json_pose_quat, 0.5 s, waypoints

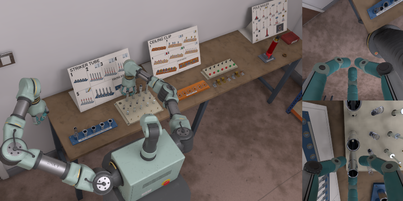R 635 -261 101, 0 0 -100, -87 49 0, 28, tips 0 -22 146, 19 11 146, -19 11 146. L 471 332 388, 0 0 -100, 0 -100 0, 9, tips 0 13 147, 11 -6 146, -11 -6 147. Base. Camera -476 455 1687, 48 -40 -78, -52 -85 11
{"right": {"position": [0.635, -0.261, 0.101], "rotation": [0.000, 0.503, -0.864, 0.000], "gripper": 0.028, "thumb": [0.000, -0.022, 0.146], "index": [0.019, 0.011, 0.146], "middle": [-0.019, 0.011, 0.146]}, "left": {"position": [0.471, 0.332, 0.388], "rotation": [0.000, -1.000, 0.000, 0.001], "gripper": 0.009, "thumb": [0.000, 0.013, 0.147], "index": [0.011, -0.006, 0.146], "middle": [-0.011, -0.006, 0.147]}, "base": [0.000, 0.000, 0.000]}

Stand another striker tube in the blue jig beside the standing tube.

{"right": {"position": [0.635, -0.261, 0.100], "gripper": 0.013, "thumb": [0.000, -0.014, 0.146], "index": [0.012, 0.007, 0.147], "middle": [-0.012, 0.007, 0.147]}, "left": {"position": [0.472, 0.332, 0.388], "gripper": 0.010, "index": [0.011, -0.007, 0.147], "middle": [-0.011, -0.007, 0.147]}}
